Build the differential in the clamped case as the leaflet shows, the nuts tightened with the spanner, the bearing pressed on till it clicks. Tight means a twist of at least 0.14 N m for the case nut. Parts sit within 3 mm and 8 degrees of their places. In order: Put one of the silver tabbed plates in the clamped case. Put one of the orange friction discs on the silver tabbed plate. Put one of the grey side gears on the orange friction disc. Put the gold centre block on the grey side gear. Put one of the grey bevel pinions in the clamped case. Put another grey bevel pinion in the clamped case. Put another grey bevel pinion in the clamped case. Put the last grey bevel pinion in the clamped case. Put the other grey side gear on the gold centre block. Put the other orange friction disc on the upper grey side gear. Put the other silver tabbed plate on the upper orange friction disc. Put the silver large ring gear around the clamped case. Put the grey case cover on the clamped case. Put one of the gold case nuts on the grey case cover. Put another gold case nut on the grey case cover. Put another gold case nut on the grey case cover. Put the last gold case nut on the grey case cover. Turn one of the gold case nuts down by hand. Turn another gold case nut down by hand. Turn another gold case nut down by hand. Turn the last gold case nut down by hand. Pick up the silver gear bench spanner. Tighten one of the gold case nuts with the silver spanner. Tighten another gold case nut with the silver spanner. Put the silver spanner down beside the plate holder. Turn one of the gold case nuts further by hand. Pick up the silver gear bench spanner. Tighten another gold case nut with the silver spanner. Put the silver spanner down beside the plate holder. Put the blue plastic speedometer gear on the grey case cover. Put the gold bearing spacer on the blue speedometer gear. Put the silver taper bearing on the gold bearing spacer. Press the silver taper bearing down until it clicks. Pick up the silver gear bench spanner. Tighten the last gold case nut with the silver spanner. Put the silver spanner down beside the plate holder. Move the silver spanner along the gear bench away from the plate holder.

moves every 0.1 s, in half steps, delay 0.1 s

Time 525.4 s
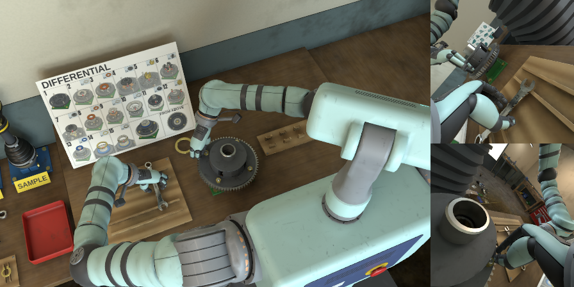C558 R485768411500600500443500418000t509536603i514547605m505537563e563709408 L448786392504600505406506468026t512480605i517442605m504442605e428721316

R526498538t505491502
R522500534t505489503
R502500520
R482498498t500499501i501493499
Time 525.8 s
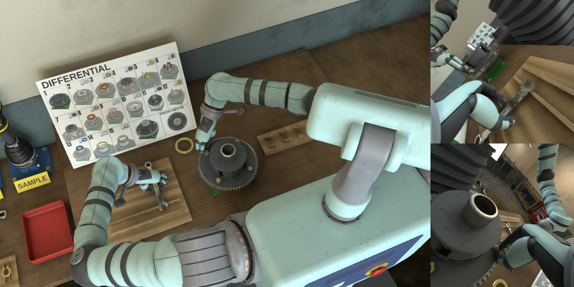C558 R488768418500600499443500418003t514530604i513553606m505537563e562708408 L449786392504600505405506468026t512480605i517442605m504442605e428721316

R474496462t499501500
R478496439i500499500
R485496457
R492496485
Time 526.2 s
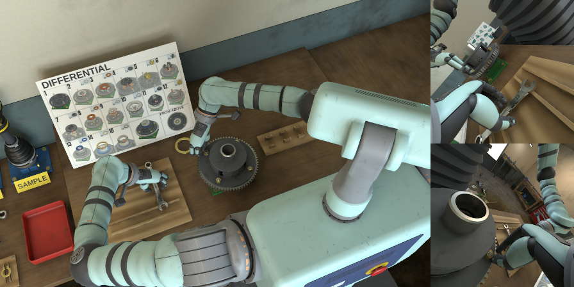C558 R483768410500600500443500418000t512530604i513548606m505537563e560708406 L449786392504600505405506468026t512480605i517442605m504442605e428721316

hold
R501498499
hold
hold
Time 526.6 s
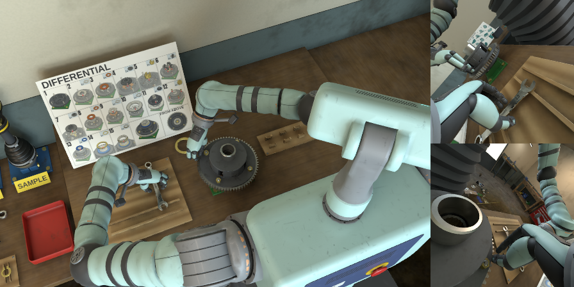C558 R481769409500600500443500418000t513530604i513548606m505537563e558708405 L449786392504600505405506468026t512480605i517442605m504442605e428721316

hold
R521496505
R536496513e533500524
R534496523
